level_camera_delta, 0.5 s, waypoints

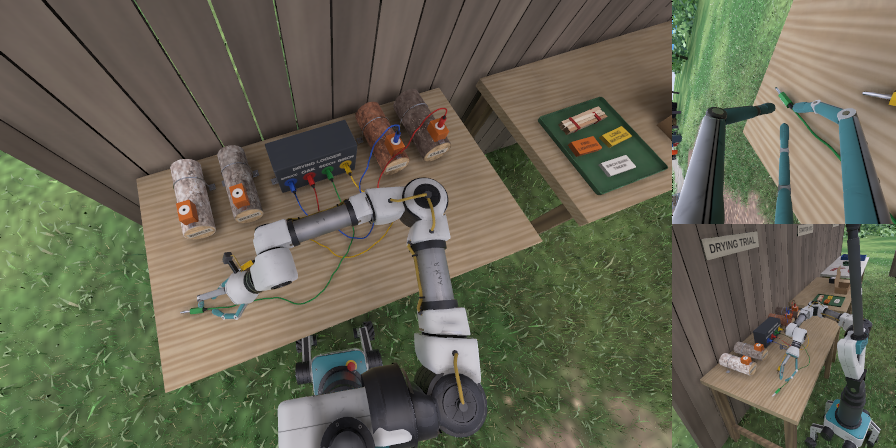R -345 785 66, -74 64 -20, 63 77 14, 32, tips 0 -22 199, 19 12 199, -19 12 200. Base. Camera 847, 0 93 36, 100 0 0

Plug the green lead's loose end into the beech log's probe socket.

R450539487502513500500t500500500i500500500m500501500
